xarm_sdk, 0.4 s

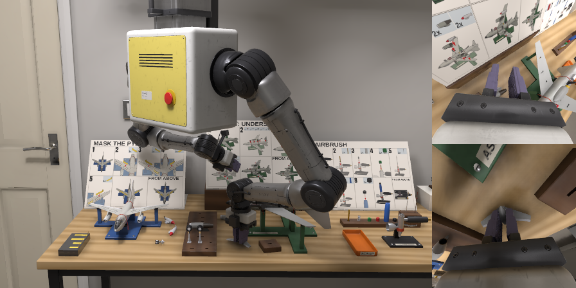R 210 -54 21, 2 0 -100, 11 -99 0, 12. L 370 134 208, 82 -4 -58, 2 -100 9, 22. Base. Camera -791 -967 643, 68 70 -21, 72 -69 0
right.set_servo_cartesian([209.9, -54.1, 21.5, -179.9, -1.2, 6.1])
right.set_gripper_position(107)
left.set_servo_cartesian([369.8, 134.2, 208.2, 171.2, -54.2, 8.1])
left.set_gripper_position(199)
base.move(0.0, 0.0, 0.0)

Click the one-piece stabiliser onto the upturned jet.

right.set_servo_cartesian([210.2, -54.7, 45.6, -179.8, -1.1, 4.6])
right.set_gripper_position(0)
left.set_servo_cartesian([369.8, 134.0, 208.3, 171.3, -54.3, 8.1])
base.move(0.0, -0.1, 0.0)
